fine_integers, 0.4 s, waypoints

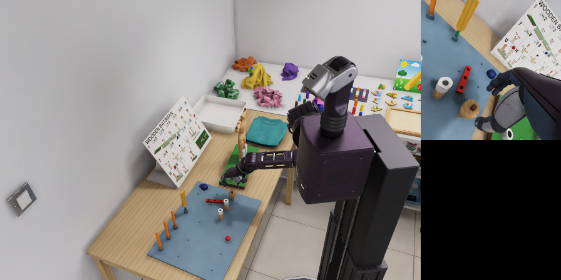R 296 -409 92, 0 0 -100, 86 -52 0, 47, tips 12 10 104, 20 69 105, 6 69 105, -8 34 55, -18 33 50. Base. Camera 392 758 1335, -1 -77 -63, -99 8 -8
29639,-40869,9156,27335,15455,5,4663,1226,996,10378,2005,6897,10499,551,6941,10491,-846,3427,5513,-1806,3313,5016,0,0,0

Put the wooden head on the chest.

29677,-40020,5075,27411,15352,27,3763,1279,1649,10380,2005,6397,10499,551,6441,10491,-851,3446,5522,-1773,3275,4977,-9,-5,0
